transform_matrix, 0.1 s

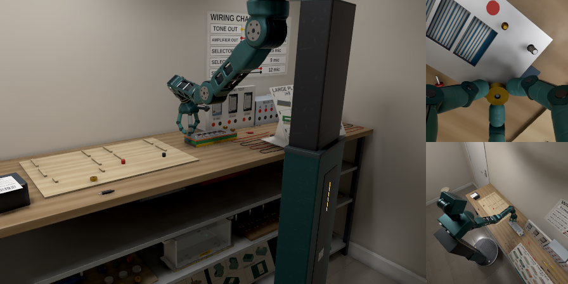R 572 -201 58, 0 0 -100, 18 98 0, 22, tips 0 -19 150, 18 10 151, -16 9 151. Base. Camera -476 1026 503, 57 -77 -29, -80 -60 2
matrix: -0.983 0.184 -0.001 0.572 0.184 0.983 0.005 -0.201 0.002 0.005 -1.000 0.058; gripper: 0.022; thumb: 0.000 -0.019 0.150; index: 0.018 0.010 0.151; middle: -0.016 0.009 0.151
base: 0.000 0.000 0.000

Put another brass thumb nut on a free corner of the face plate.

matrix: -0.962 -0.273 0.002 0.571 -0.273 0.962 0.006 -0.201 -0.003 0.005 -1.000 0.059; gripper: 0.021; thumb: 0.000 -0.018 0.149; index: 0.017 0.010 0.151; middle: -0.015 0.008 0.150
